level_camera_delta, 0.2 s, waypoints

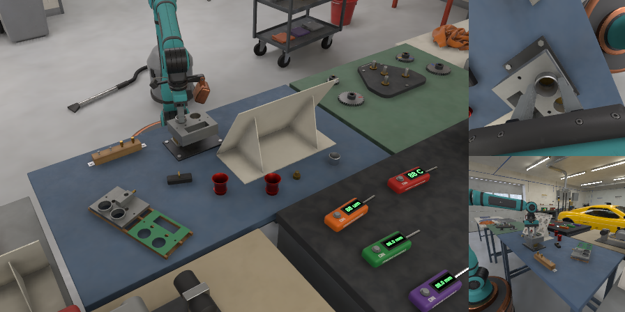R -201 909 1381, 0 100 0, -21 0 98, 38. Base. Camera 1030, 0 62 78, 100 0 0

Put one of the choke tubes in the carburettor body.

R500507500500500500462 B500500500
